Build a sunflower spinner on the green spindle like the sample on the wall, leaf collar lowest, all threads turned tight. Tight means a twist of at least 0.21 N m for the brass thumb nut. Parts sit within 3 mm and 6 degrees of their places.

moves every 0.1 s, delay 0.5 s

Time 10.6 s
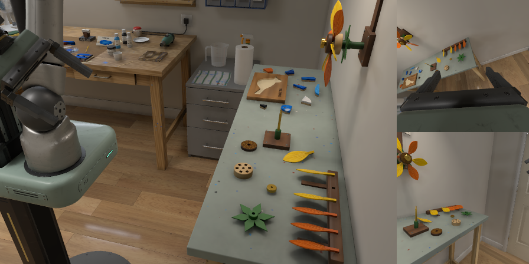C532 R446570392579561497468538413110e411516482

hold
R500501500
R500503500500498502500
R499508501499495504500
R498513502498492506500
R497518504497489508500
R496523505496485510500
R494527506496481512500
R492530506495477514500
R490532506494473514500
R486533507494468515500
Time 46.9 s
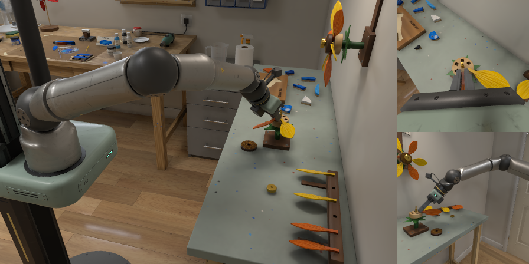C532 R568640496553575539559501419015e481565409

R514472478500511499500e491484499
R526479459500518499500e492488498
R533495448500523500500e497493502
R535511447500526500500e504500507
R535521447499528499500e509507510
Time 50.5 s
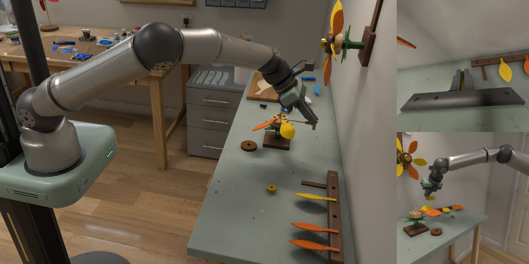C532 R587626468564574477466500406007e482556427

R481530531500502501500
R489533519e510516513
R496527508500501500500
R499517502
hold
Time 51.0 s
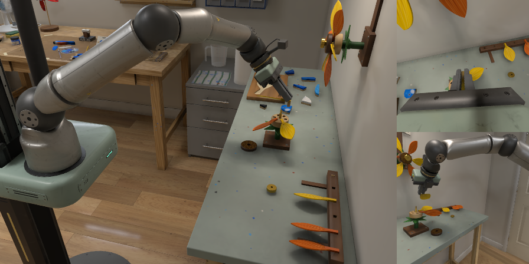C532 R573620491562574474461500408007e480551441

hold
hold
R500503500500501500500
R500506500500503500500
R501508500
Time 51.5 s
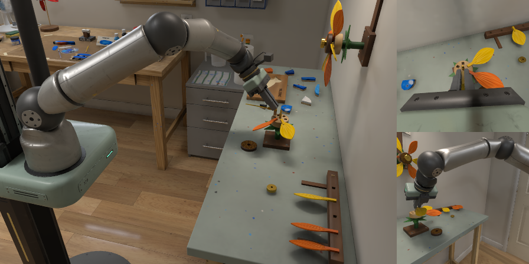C532 R567634501561574472458500409007e484557448

R500508500
R500510500
R500511500500499500500
R500507499500493500500
R499501497501486500500e497493479
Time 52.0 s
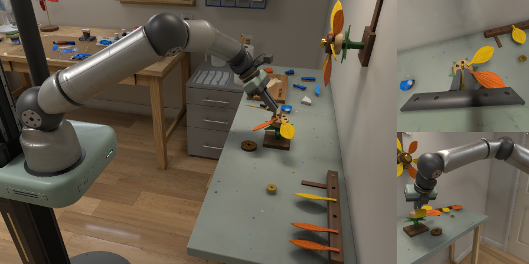C532 R567635501560574471456500410007e485558449

R499500496501479500500
R500500496500475500500
R500500496500473500500e492492466
R500500495500472500500e492496464
R500500495500472500500e492498466
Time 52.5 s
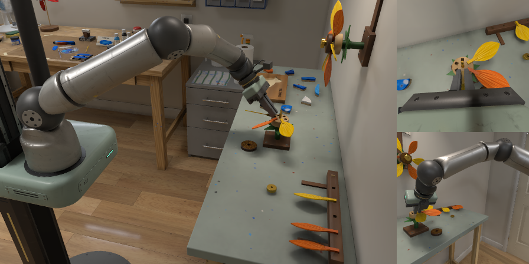C532 R567640501562574473460500408007e485559448

R501500496500472500500e493500469
R502501496500473500500e495503471
R502501495500474501500e496507473
R502500496500477500500
R502500498501482500500
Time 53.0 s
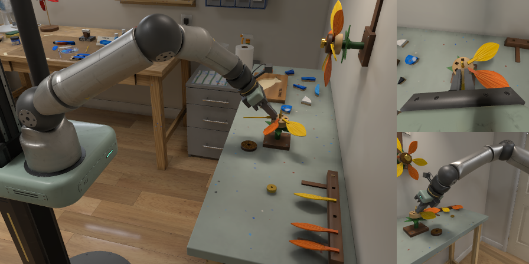C532 R567640498567574503505500400007e482554431

R501500499500490500500
R501500499500497500500
hold
hold
R500500500500500500513
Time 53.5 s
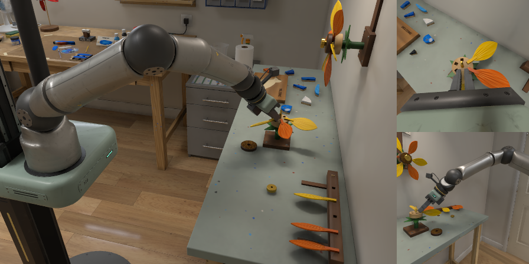C532 R567640496557574535552500414007e479557416

hold
hold
hold
R500499500
R501491496500501500500
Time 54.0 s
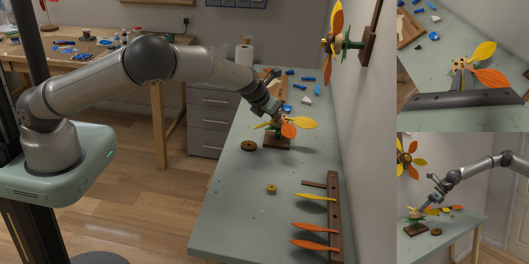C532 R568640496554574540559501419007e479560412

R502483488500502500500
R505485470500505500500
R508493454500508500500
R509500447500511500500
R509503446500512500500e487493485
R509505446500513500500e489495487
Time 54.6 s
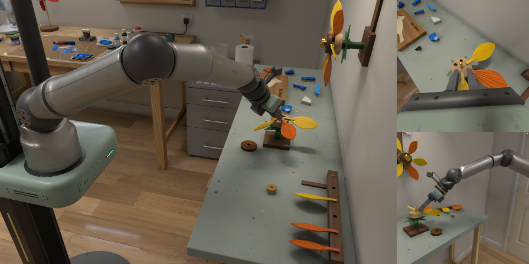C532 R568637495554574540558501419020e479559412

R509506445499515500500e490494490
R509507446499516500500
R510508446500516499500
R510509445500516499500
R509510445500516500500e497504492
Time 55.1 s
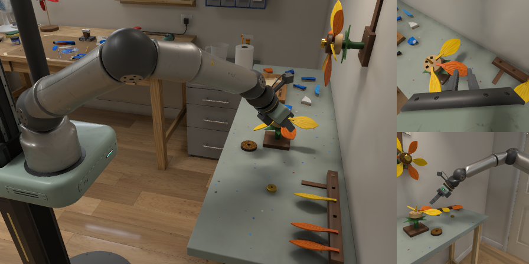C532 R573635469560574529543501410020e472554403

R509510446500516500500e499507491
R509511447499516500500e500508492
R508512447499515500500e502510492
R508514447500514500500e502513491
R508515448500513500500e503515491
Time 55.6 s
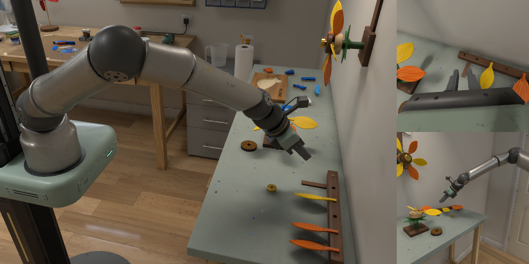C532 R578639439567574510514500401020e468552399

R508517450500512500500e505518491
R508521454500510500500e505520491
R506524462499507500500e506522492
R503519479499504500500
R501511493
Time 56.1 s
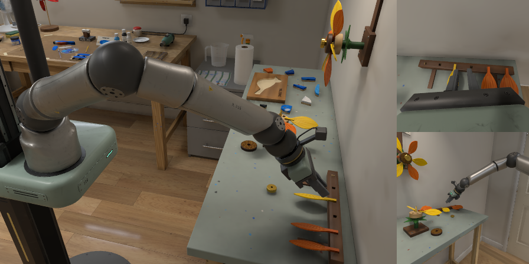C532 R583646409567574490485500401020e468557394

R500505500
hold
hold
hold
R501499500500500500480
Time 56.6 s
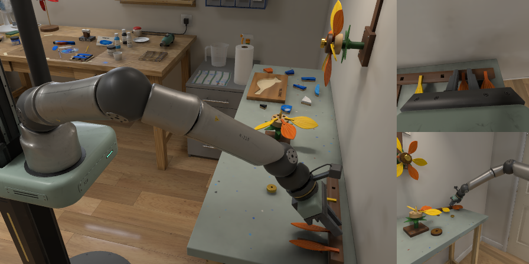C532 R586657390564574481472500404020e470568390

hold
R500500500
hold
R500491500
R500475500
R498464510
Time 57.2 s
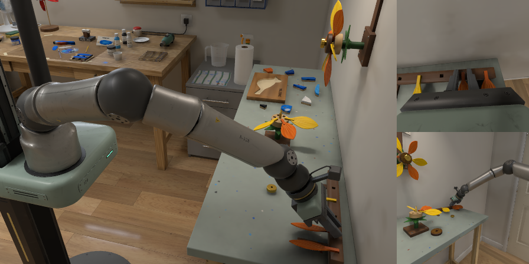C532 R586658390564574481472500404007e471568390

R495463526
R494467541500501500500e495474516
R493473550500502500500e499477520
R492478554500502500500
R491479555500502501500
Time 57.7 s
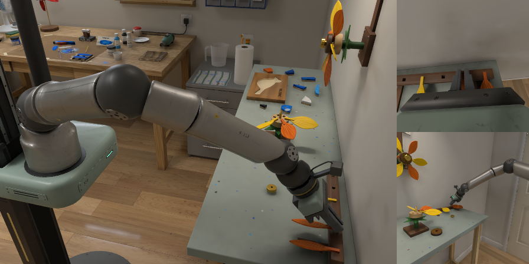C532 R586653390565574481472500404007e470565390

R491480555500502501500
R491482556500503501500e504487526
R492483557500503500500e505490526
R492485556500502500500e505491528
R491485557500502501500e506493529
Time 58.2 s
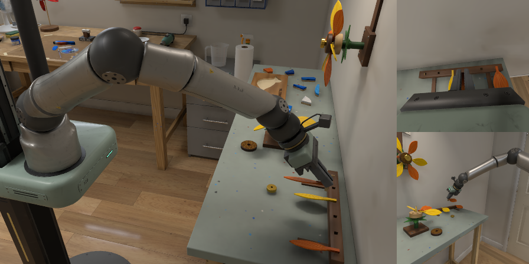C532 R582636413564574480470500405007e468551400

R491487557500503501500e508496530
R491489558500503500500e509499531
R491492558500502500500
R491495558500502500500
R491500559500502501500
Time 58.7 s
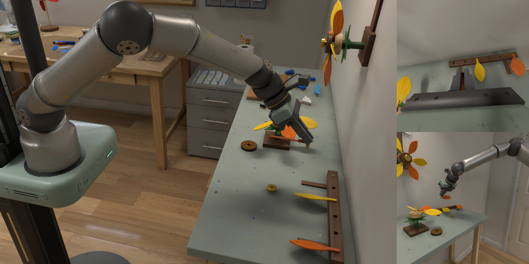C532 R577626443563574477466500406007e470544416

R491509557500502501500e514514535
R492520553501502500500e516520533
R494527540
R497530523500501500500
R499524509
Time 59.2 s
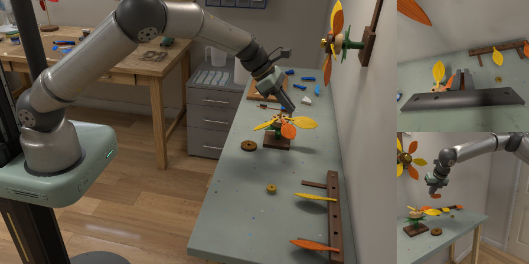C532 R572620475561575474461500408007e474543433

R499512503
R499502501
hold
hold
R500503499500499500500
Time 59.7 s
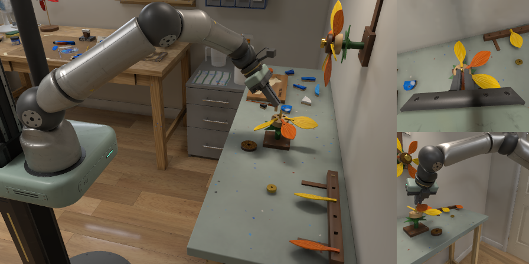C532 R568631500560575472458500409007e482553450

R500506499
R500508499500499500500
R500509500
R500510500
R500510500500499500500
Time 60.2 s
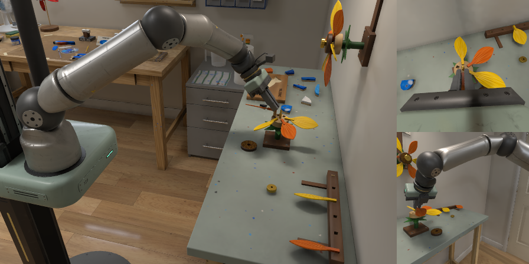C532 R568634500560575472458500409007e482554451

R500506499500493500500
R500502498500487500500e498495482
R500500497500480500500
R500501496500476500500
R500501496500474500500
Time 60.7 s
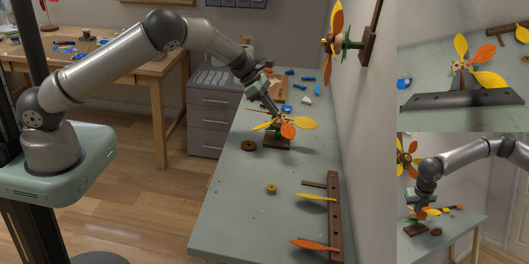C532 R568639500560575473459500409007e483556451

R500501496500473500500e494495467
R501501496500473500500e495499467
R501501496500473500500e495501470
R501501496500473501500e496504472
R502501496500474501500e499510472
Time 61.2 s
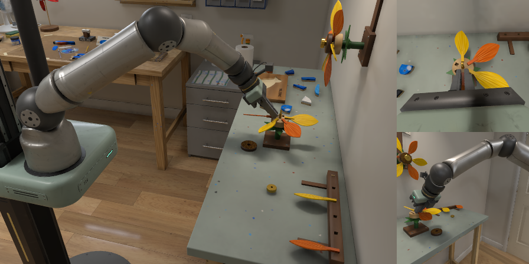C532 R568640499566575491486500401007e482552441

R502501497500478500500e502516472
R502501497500483500500
R502501499501491500500
hold
hold
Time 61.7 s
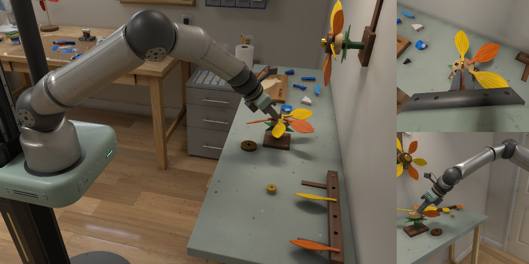C532 R568640497561575524537499407007e479551425

R500501500499500500500
R500501500500500500513
R500500500500500500500
hold
hold
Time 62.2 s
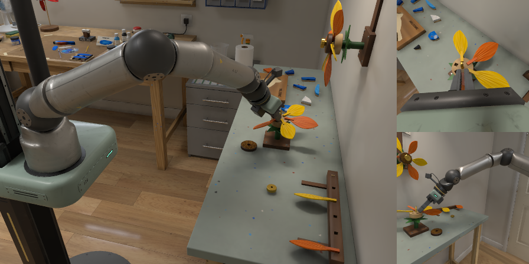C532 R568640496553575539559500419007e480558415

R501498499
R502488496500501500500
R503477489500504500500
R510477469500509500500
R517485448500514500500
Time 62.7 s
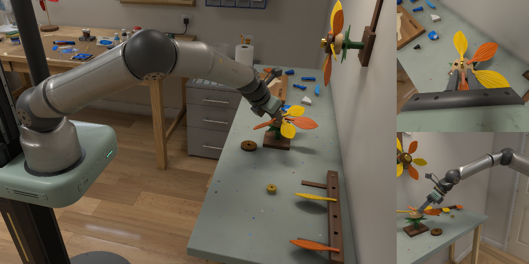C532 R568640496554575539559500419020e479558415

R520496437500518499500
R520504436500520499500e491492494
R520509436500522500500e496496497
R520513435500524500500e500499501
R520516437500524499500e503503502
